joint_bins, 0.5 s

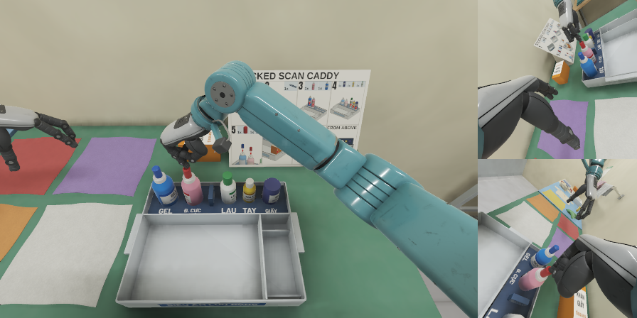R joints 65 -1 -55 83 61 -79 -14, 457 119 194, 0 1 -100, 17 99 1, 0, tips 21 44 80, 17 47 124, 6 44 74. L joints 72 82 -64 94 112 -65 -44, 457 421 228, 0 0 -100, -65 76 0, 95, tips 15 8 124, 21 -102 125, 4 -102 125. Torso joints 344. Base. Head 0 49. Camera 133 0 577, 66 0 -75, 0 -100 0

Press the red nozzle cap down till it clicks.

127 129 128 128 128 129 127 0 128 128 128 129 127 127 128 128 128 128 128 128 128 128 128 128 253 128 128 128 128 128 128 128 128 128 128 128 128 128 128 128
